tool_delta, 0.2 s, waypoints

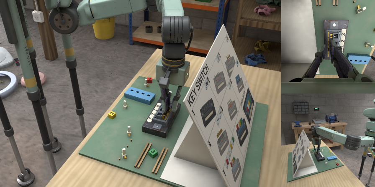R 87 564 713, 0 100 0, -92 0 39, 13. Base. Camera 642, 0 59 81, 100 1 0

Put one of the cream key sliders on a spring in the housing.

R502502497500500500499 B500500500
